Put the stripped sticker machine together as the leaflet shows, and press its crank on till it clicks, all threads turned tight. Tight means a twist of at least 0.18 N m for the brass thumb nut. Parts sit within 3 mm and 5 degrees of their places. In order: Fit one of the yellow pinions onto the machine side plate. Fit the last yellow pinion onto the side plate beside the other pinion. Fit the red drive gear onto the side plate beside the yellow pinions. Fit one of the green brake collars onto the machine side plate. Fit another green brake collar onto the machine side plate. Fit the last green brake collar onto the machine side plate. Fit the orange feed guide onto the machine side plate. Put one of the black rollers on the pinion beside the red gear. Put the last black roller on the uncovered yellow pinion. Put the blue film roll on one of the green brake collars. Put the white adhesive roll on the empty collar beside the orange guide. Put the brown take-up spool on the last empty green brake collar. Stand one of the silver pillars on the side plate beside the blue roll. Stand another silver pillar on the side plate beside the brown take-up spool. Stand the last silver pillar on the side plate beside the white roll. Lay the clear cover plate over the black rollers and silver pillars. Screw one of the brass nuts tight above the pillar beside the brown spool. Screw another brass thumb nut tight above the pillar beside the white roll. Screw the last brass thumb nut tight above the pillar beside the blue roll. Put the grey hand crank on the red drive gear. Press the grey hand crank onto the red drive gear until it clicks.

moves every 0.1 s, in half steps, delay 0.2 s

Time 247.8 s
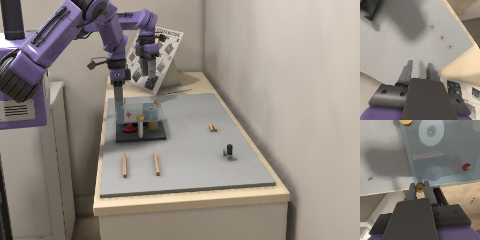C518 R441616657500600500503500400024e432519585 L464605714500600500439500579039e389558752

R500498498500552500500
hold
hold
hold
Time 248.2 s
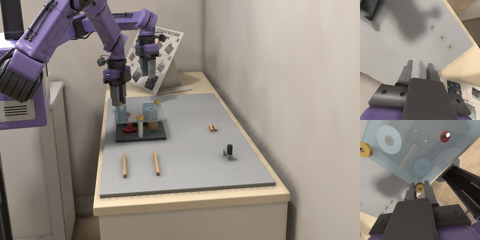C518 R441616657500600500443500418024e424514589 L463605714500600500439500579039e389558752

R500498498498500500510
hold
hold
hold
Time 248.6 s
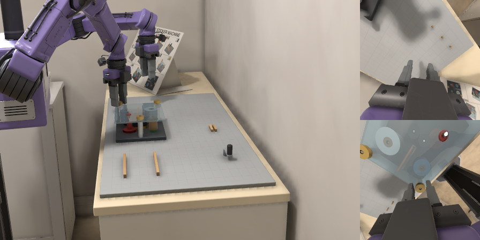C518 R441616657500600500442500418034e424514590 L463605714500600500439500579039e389558752

R500500500500476500500
R500500500500430500500e535518480
R498500500500388500500
R500502500500364500500e566542461
R500502500500358500500
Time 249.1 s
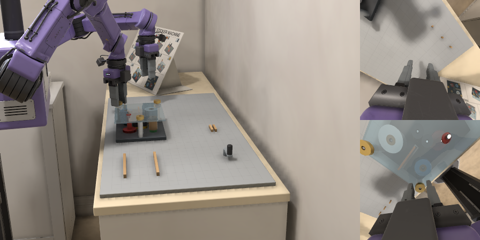C518 R441616657500600500453500411034e425515589 L463605714500600500439500579039e389558752

R500500500500358500500e564554463
R500500500500358500500
R500500500500358500500e556560469
R500500500500358500500
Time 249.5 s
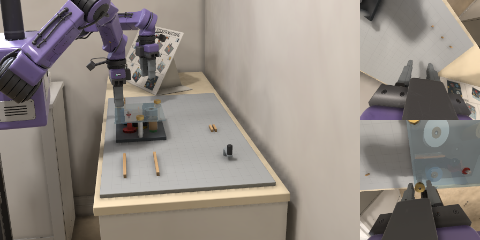C518 R441616657500600500533500406034e436522583 L463605714500600500439500579039e389558752

R500500500500358500500e545562476
R500500500500358500500
R500500500500358500500e539566482
R500500500500358500500
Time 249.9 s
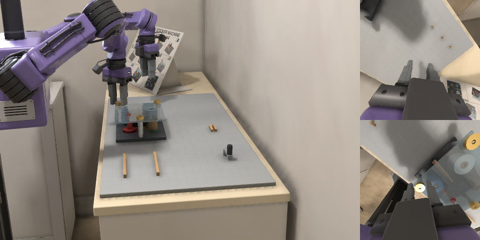C518 R441616657500600500593500462034e445532578 L463605714500600500439500579039e389558752

R500500498500358500500e531566488
R500500498500358500500
R500500500500358500500e524568493
R500500500500358500500
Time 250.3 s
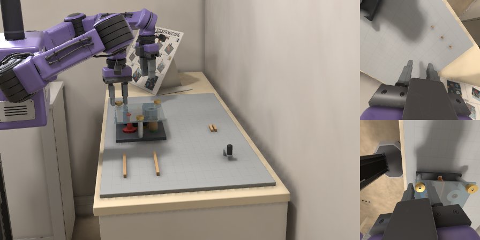C518 R441616657500600500590500544034e451543576 L463605714500600500439500579039e389558752

R500502500500356498500e518566499
R500502500500356498500
R498500500500358498500e512566501
R500500500500358500500
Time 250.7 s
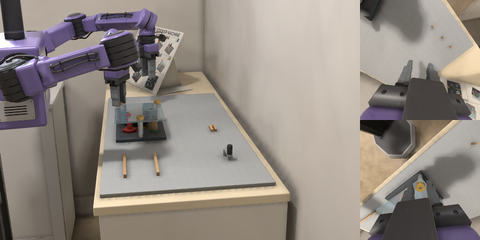C518 R441616657500600500526500597034e455554574 L463605714500600500439500579039e389558752

R500500500500358500500e506566506
R502500500500382500480
R500500500500428500500
hold
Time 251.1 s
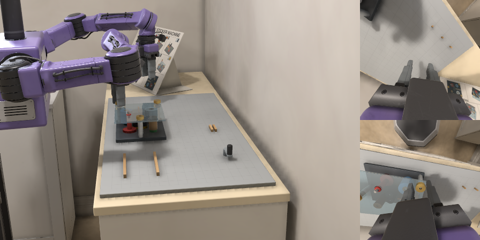C518 R441616657500600500444500583034e457565575 L463605714500600500439500579039e389558752

hold
R502500498500526498500
R502500498500572498500e498468500
R502500498500614500500
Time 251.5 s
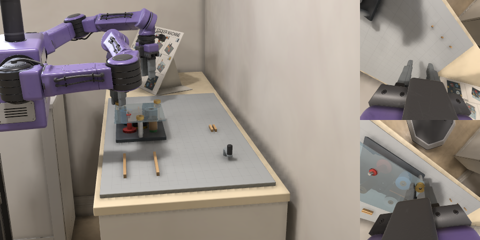C518 R440616657500600500421500561024e457569575 L463605714500600500439500579039e389559752

R502500498500638500500e494442498
R502500498500644500500
R502498498498646500500e490440501
R502498498498646500500
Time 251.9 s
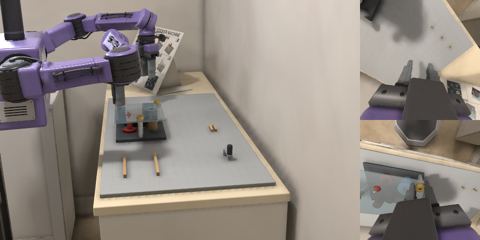C518 R440616657500600501452500588024e456562574 L463605714500600500439500579039e389558752

R500498498500646500500e484438505
R500498498500646500500
R500498498500646500500e476432507
R500498498500648500500
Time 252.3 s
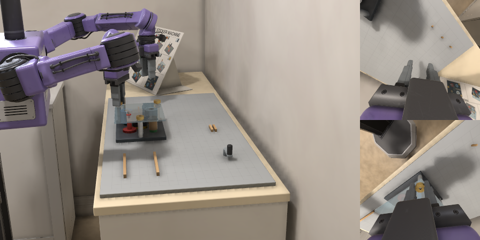C518 R440616657500600500544500590024e454552575 L463605714500600500439500579039e389558752

R500498498500646500500e469434512
R500498498498646500500
R500498498498646500500e463438516
R500498498500646500500
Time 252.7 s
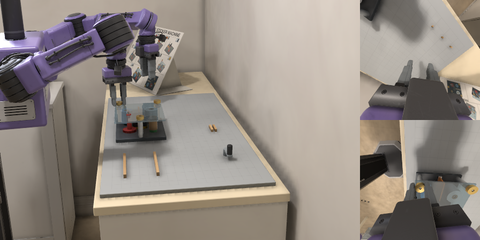C518 R440616657500600501597500526024e450541576 L463605714500600500439500579039e389558752

R500498498500644500500e457440520
R500498498500642500500
R500498498500642500500e449442525
R500498498500644500500
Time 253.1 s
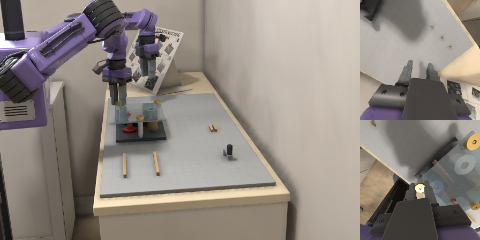C518 R440617657500600500583500444024e443530579 L463605714500600500439500579039e389558752

R500498498500644500500e440450531
R500498498500644500500
R500498498500642500500e436458537
R500498498498618498500
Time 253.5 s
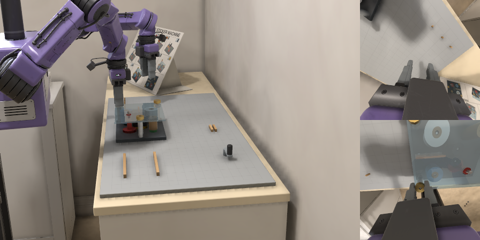C518 R440617657500600500512500401024e434520584 L463605714500600500439500579039e389558752

R500498498498572498500
hold
R500498498500506500500
hold
